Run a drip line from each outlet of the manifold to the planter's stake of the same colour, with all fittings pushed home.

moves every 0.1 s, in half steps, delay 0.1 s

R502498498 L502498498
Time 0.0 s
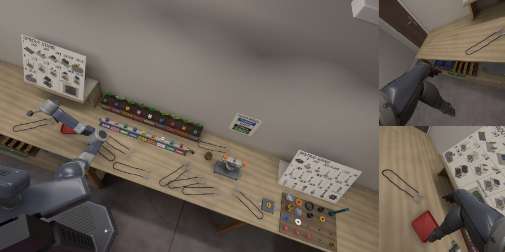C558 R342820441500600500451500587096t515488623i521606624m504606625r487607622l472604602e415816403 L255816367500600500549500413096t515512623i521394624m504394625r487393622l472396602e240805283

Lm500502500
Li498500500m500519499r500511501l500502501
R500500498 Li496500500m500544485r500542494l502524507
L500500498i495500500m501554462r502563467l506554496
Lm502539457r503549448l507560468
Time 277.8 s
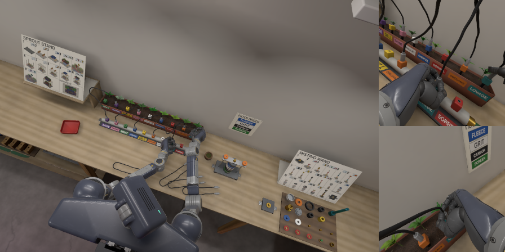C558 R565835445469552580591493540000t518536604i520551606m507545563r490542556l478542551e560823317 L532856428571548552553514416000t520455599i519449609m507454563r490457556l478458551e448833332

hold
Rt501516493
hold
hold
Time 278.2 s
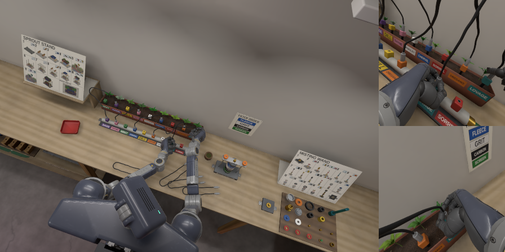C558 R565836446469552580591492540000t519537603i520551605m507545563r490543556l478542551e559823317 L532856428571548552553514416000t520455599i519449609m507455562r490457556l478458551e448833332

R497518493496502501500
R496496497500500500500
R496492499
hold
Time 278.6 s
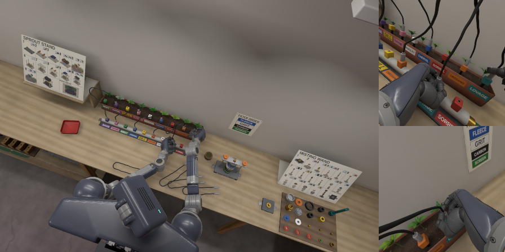C558 R565836446469553579591493540000t518537604i519551607m507545563r490543556l478542551e559823317 L532856428570548552553514416000t520455599i519449609m507454562r490457556l478458551e448833331

Rt503513494i503487491l500500499
R499496496t503513494
Rt503515492i503487490
Rt503516491i503485488
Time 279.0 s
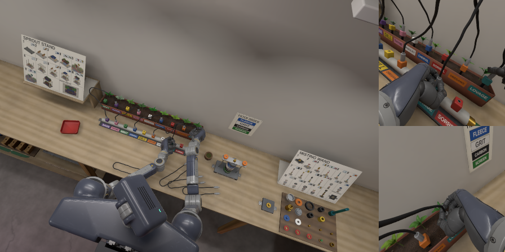C558 R564835446469552579591493540000t517540605i520548607m507545562r490543556l478542550e559824317 L532856428570548552553514416000t520455599i519449609m507454562r490457556l478458551e448833331

Rt503514491i503487489m500500501l500500501 L486514500t501488495i505519482m500501501r500500501l500500501
R498500500t502505497i501498495m500500502r500500503l501499503 L494506499500498500500t499498502i502508490m500501505r500502504l501502502
Rt501493500i499512500m500499509r500496505l501498507 L498500498500500500500t498511507i499492497m500502508r500503508l500501504
Rt501487503i498518501m500500508r500497508l501498505 Lt498516509i498485499r500501505l501502505
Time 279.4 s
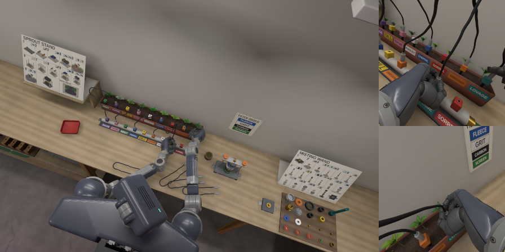C558 R564835446469552580591493540000t517541604i520551606m507544566r490542559l478540554e559824317 L532856427570549552553515416000t519456599i519446609m507456565r490459560l478460553e448833331

Rt500487504i497517502m500500506 L494500499t498516508i498486498m499500507r500500502
R499498496t500493501i498509501m500500504r500500504l500500502 Lt499509503i498490498m499500507r500500502l500500502
R502498488i499502500 L489500496500500498500t499504500i499495498m499500505l500500502
R506496479r500500502l500500502 L480498488t500501499i500499499m500499506r500500502
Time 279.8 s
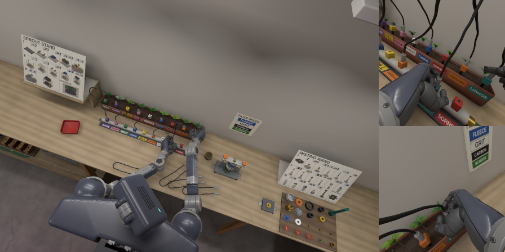C558 R565835445469552580591493540012t518528607i517567608m507544574r490540565l478539558e559824316 L531855427570548552553514416013t517472607i517431607m506457572r490459564l478460557e447834330

R507492473i500499500 L475494483i500503500m500499507r500500502l501500502
R505488470 L477482482i500504501m500499503
R505484460498498502500l501500501e513512472 L474470477m500500499
R505482440498496502500e512518455 L462454471496502499500l500500501
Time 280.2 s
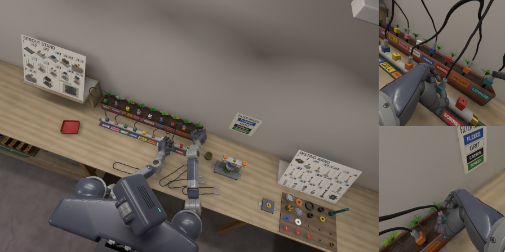C558 R566833438469553579591493541012t518528607i517566608m507544574r490540566l478539559e561827310 L526852423570548552553514416012t518472606i517433608m506456576r490459566l479461559e443836324

R503482423497492504500 L455446466490506498500m500500498
R501484413495486507500 L453444465487508496500
R498488408493482507500 L453448465485510495500
R494490408493480507500 L451450465484514497500
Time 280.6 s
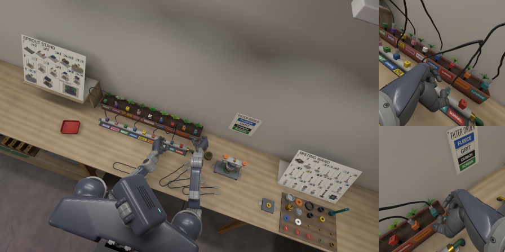C558 R566830419460554574587499549012t518528607i517566608m507544574r490540566l479539560e560833295 L516840415574551544548504413011t517472606i517434608m506456575r490459566l478461560e439837314

R492492409493478507500 L448452462486516500500
R488490408493478505500 L446454460488518500500
R486488408495476503500 L443456457488520500500
R483486410495476503500 L439462457490520500500
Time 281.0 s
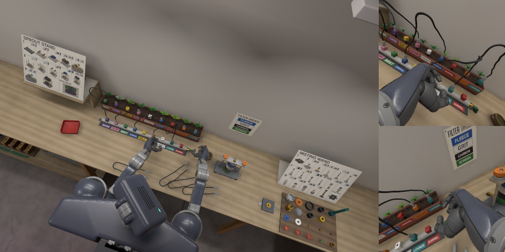C558 R563828399446555564578505562012t518528607i517566608m507544574r490540567l479539560e553836282 L504830406579554528537495407011t517472606i517434608m506456575r490459566l478461560e437838306

R483484410496476501500 L439468455494522501500
R483482410498474502500 L439474455496524499500
R483480412502472500500 L437478454500528500500
R480478415504470501500 L435482454502530500500
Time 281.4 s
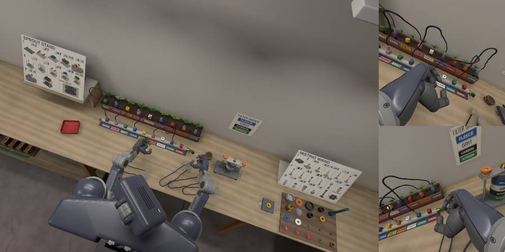C558 R560824382436555554567506574012t518528607i517566608m507544574r490540567l479539560e545837277 L492824397582555514523492403011t517472606i517434608m506456574r490459566l478461560e438837300

R482476418504470501500 L433482452506532499500
R485478422506472499500 L434480450509536497500
R487482433506476499500 L441480457511532498500
R493488450504482499500 L457484470509524497500
